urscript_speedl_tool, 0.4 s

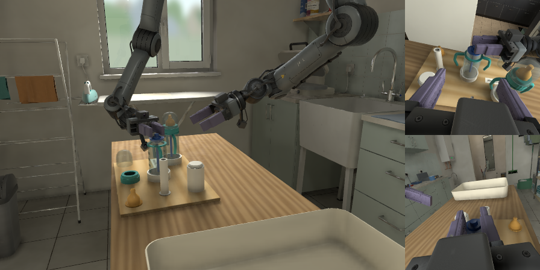R -144 216 860, 55 0 -84, -84 0 -55, 28. L -12 199 897, -86 42 -29, -32 0 95, 94. Base. Camera 375, 0 26 97, 100 1 0

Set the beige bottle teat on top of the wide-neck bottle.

speedl(in_tool([0.000, -0.002, -0.003, 0.00, 0.00, 0.00]), a=5) # right
rq_move(132) # right
speedl(in_tool([0.000, 0.000, 0.000, 0.00, 0.00, 0.00]), a=5) # left
rq_move(0) # left
set_base([0.000, 0.000, 0.000])
